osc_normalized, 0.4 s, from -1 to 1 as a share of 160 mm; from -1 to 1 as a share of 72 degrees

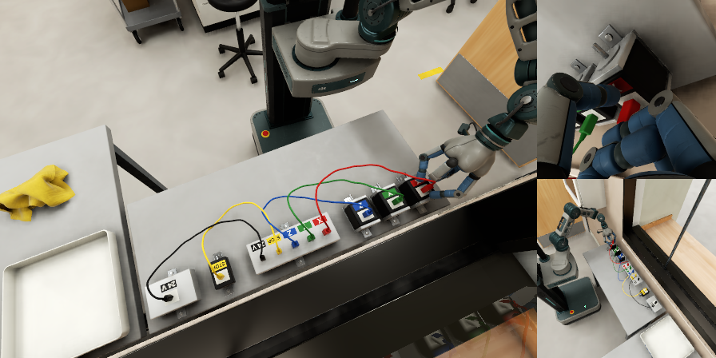R 569 138 79, 18 -47 -87, 98 18 11, 31, tips 0 -22 154, -17 0 122, 0 28 158, 23 0 93. Base. Camera 692 -316 717, -38 7 -92, 27 96 -4

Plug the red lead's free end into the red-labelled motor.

[0.000, 0.000, 0.000, 0.000, 0.000, 0.000, 0.66, 0.000, 0.011, 0.023, 0.000, 0.000, 0.000, 0.000, -0.023, 0.002, 0.000, 0.000, 0.000, 0.000, 0.000, 0.000]
